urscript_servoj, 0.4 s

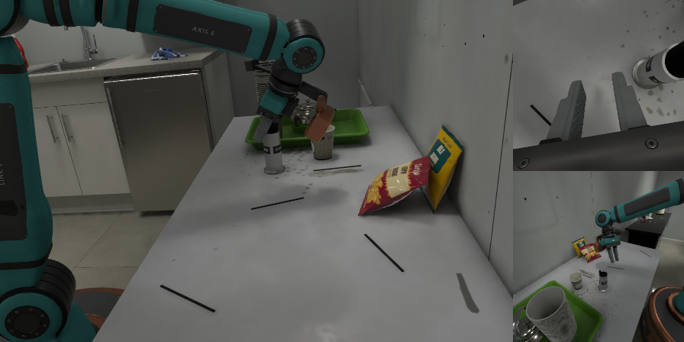R joints -39 4 106 24 92 27, 428 415 140, -53 9 -85, -10 98 17, 28. Camera 857 -414 431, -44 81 -38, 89 44 -11
servoj([-0.6827, 0.0779, 1.8461, 0.4153, 1.6031, 0.4668])
rq_move(189)

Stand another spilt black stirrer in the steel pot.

servoj([-0.6807, -0.0320, 1.9585, 0.2293, 1.4024, 0.2626])
